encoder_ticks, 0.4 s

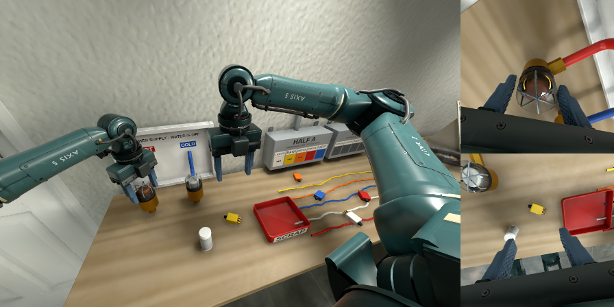R joints 109 50 -87 116 -71 101 -102, 379 -188 208, 1 0 -100, -16 -99 0, 66. L joints 89 14 -82 71 -93 97 -84, 534 41 107, 0 -1 -100, 63 -78 1, 63. Torso joints 357. Base. Head -27 32. Camera 109 -41 457, 76 -38 -53, -45 -89 0
3292,2616,1062,3370,1240,3192,882,66,3058,2202,1118,2856,987,3149,1093,63,357,0,0,2048,1742,2412

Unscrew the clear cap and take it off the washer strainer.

3292,2616,1062,3370,1240,3192,882,66,3060,2205,1115,2860,990,3145,890,24,357,0,0,2048,1743,2412
